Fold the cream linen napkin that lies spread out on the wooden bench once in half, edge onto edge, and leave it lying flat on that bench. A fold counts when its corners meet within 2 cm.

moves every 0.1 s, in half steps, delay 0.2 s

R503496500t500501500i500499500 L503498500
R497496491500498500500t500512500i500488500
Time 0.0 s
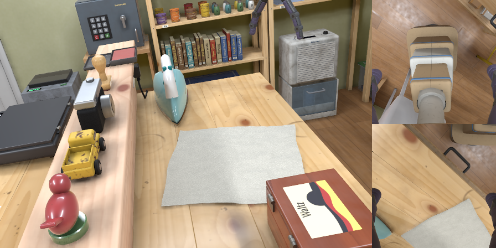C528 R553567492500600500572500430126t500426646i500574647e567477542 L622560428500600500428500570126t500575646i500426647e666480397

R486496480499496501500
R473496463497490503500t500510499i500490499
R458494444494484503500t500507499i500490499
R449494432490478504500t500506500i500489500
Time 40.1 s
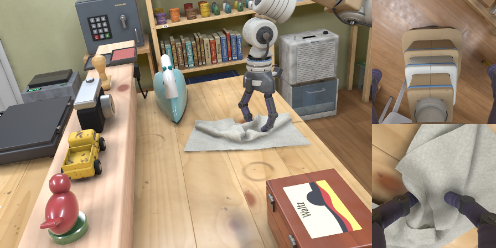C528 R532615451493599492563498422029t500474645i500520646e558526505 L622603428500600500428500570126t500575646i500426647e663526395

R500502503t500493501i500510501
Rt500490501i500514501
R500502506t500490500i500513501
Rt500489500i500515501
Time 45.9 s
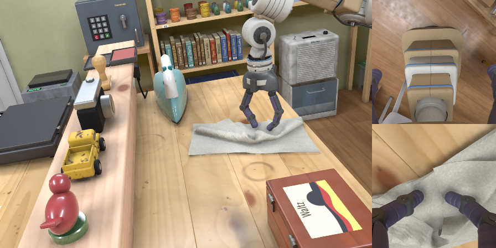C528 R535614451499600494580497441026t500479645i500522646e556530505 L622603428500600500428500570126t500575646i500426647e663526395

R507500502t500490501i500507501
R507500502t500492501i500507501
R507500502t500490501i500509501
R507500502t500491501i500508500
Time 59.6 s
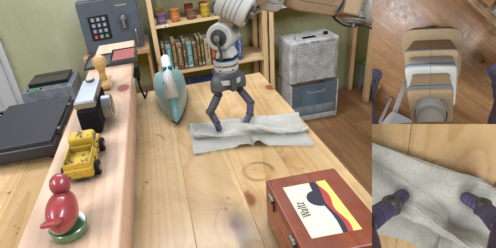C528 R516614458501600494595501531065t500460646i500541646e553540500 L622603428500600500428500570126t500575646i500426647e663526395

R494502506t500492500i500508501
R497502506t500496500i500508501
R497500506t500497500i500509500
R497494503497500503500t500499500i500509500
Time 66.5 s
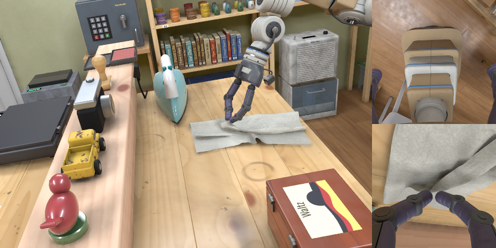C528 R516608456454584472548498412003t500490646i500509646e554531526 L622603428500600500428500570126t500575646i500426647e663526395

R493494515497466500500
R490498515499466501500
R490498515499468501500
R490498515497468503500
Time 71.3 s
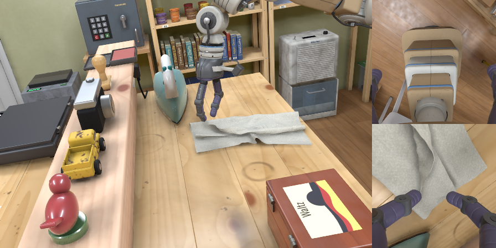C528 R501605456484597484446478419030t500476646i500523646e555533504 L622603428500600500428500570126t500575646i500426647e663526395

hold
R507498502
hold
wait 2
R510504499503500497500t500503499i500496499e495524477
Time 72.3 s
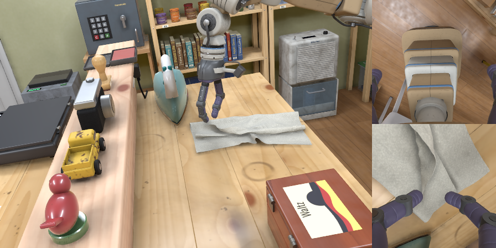C528 R503606456486598486446480418021t500480645i500518645e553538501 L622603428500600500428500570126t500575646i500426647e663526395

R508516503t500495503i500508504
R506510503e500500500
R504506502i500509503e501496499
hold
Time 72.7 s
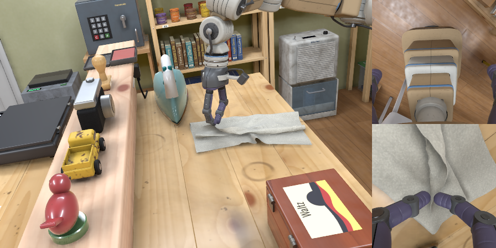C528 R505612457488598488446483418008t500485644i500510644e552541503 L622603428500600500428500570126t500575646i500426647e663526395

hold
hold
Rt500503499i500495499
Rt500510497i500485495
Rt500504499i500494498
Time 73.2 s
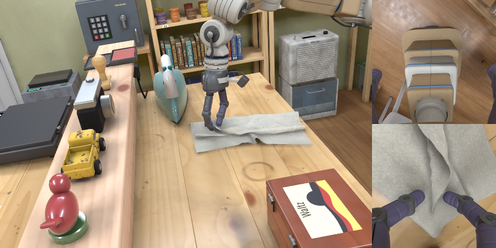C528 R505613457488598487446483418022t500481646i500519647e552540504 L622603428500600500428500570126t500575646i500426647e663525395

Rt500510497i500486495
R506498500t500499501i500501502
Rt500507498i500490497e503496492
R503498500t500499501i500502502
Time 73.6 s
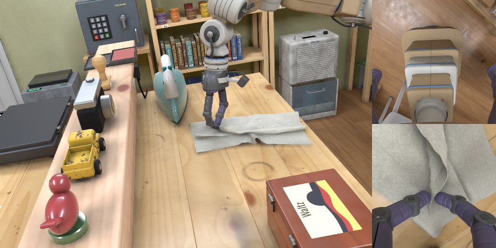C528 R505613457488598487446483418000t500490644i500506643e552540504 L622603428500600500428500570126t500575646i500426647e663525395

Rt500505499i500494498
R504498502t500506498i500492497
Rt500504499i500495498
Rt500508497i500489495
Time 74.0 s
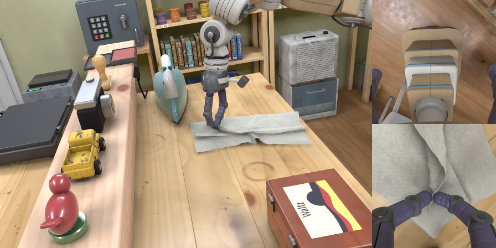C528 R505613457488598487446483418000t500490645i500506644e552539504 L622603428500600500428500570126t500575646i500426647e663526395

Rt500511495i500485492
R503498500t500519490i500474484
Rt500526484i500465474e503496492
Rt500526484i500464474
Rt500526483
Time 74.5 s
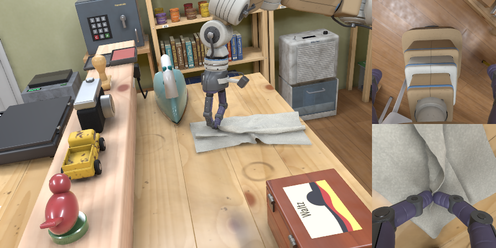C528 R505613457488598487446483418000t500491644i500506644e552539504 L622603428500600500428500570126t500575646i500426647e663526395

hold
hold
hold
hold
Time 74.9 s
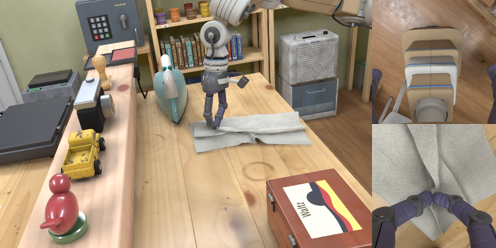C528 R505613457488598487446483418000t500491644i500505643e553538504 L622603428500600500428500570126t500575646i500426647e663525395

hold
hold
hold
hold
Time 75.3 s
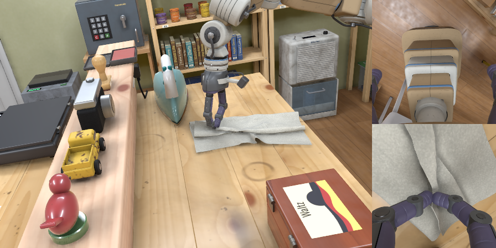C528 R505613457488598487446483418000t500491644i500505643e553538504 L622603428500600500428500570126t500575646i500426647e663525395

Rt500527483
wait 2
R504488499
R506478497500498500500
R507468493500486506500e510476493
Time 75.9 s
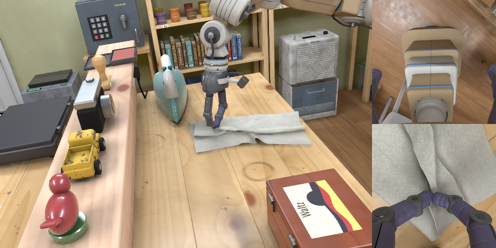C528 R505613457488598487446483418000t500491644i500504643e553538504 L622603428500600500428500570126t500575646i500426647e663525395

R506464489500474511500e511472503
R507466485500470514500
R508476479500468517500
R508484476501468518500
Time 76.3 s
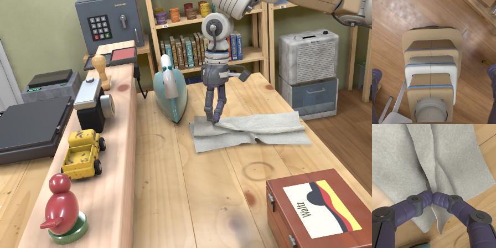C528 R505608455485598486455481413000t500491644i500504643e554534504 L622603428500600500428500570126t500575646i500426647e663525395

R506488475501470518500
R506494475501470521500
R506500475501468521500
R506508472504468518500
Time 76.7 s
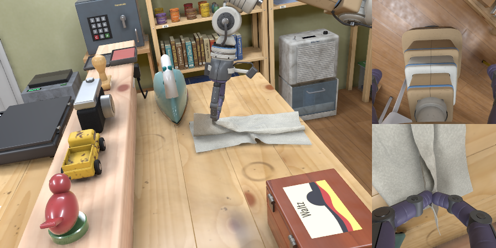C528 R505604450477596482478477405000t500491645i500504643e555531506 L622603428500600500428500570126t500575646i500426647e663526395

R506514472505472517500
R505514479504480513500
R503508486501488507500
R503504494501494501500
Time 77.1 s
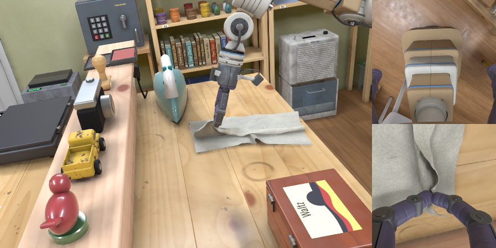C528 R506606444468592478504479402000t500491645i500504643e556531506 L622603428500600500428500570126t500575646i500426647e663526395

R504498499500498500500
hold
hold
hold
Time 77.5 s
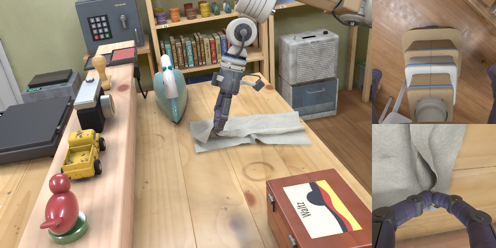C528 R506608442466591477510480403000t500491645i500504643e555531505 L622603428500600500428500570126t500575646i500426647e663526395

hold
hold
R501500499
R502504496
R503508492500502500500
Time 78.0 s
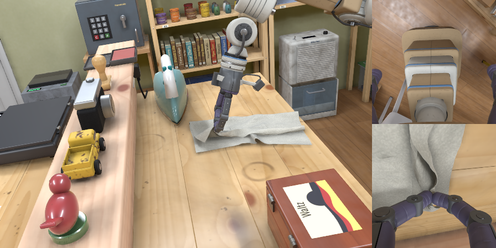C528 R506608442466591477510479403000t500491645i500504643e555531506 L622603428500600500428500570126t500575646i500426647e663526395

R503510489499504499500
R503512489499504499500
R503512492499504501500
R504508496499502501500e493518490
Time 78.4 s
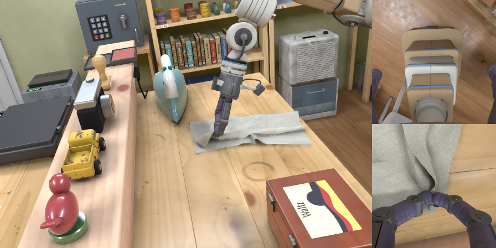C528 R506610440467591477509479403000t500491645i500504643e555533503 L622603428500600500428500570126t500575646i500426647e663526395

R504504499
R503500500
R503498500
hold
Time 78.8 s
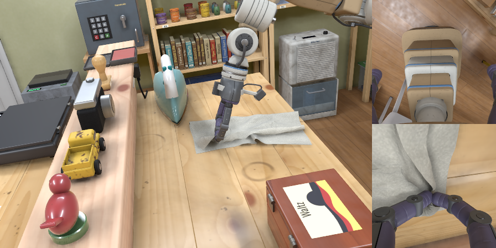C528 R506613439466591477507478403000t500491645i500504643e554535502 L622603428500600500428500570126t500575646i500426647e663526395

hold
Rt500527483i500466476
Rt500518489i500477485
Rt500501497i500499498
Rt500489501i500516503
Rt500487502i500520505
Rt500487502i500520504
Rt500495501i500509502
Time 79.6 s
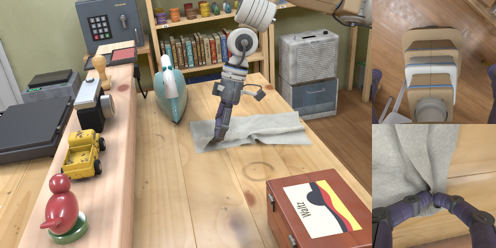C528 R506613439466591477507478403008t500485645i500510644e554535502 L622603428500600500428500570126t500575646i500426647e663526395

Ri500502500
hold
R504496499
R503496497i500499500
R503496494499500501500
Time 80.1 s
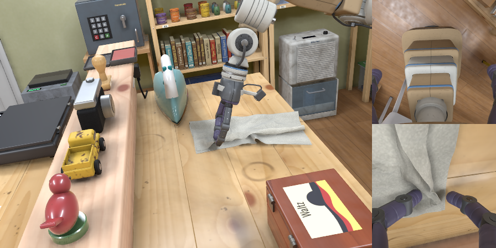C528 R506613439466591477507478403029t500477646i500523647e554535502 L622603428500600500428500570126t500575646i500426647e663526395

R504494493
R503494492497500503500
R502494490498500504500e497512491
R503494486497500506500e495518491
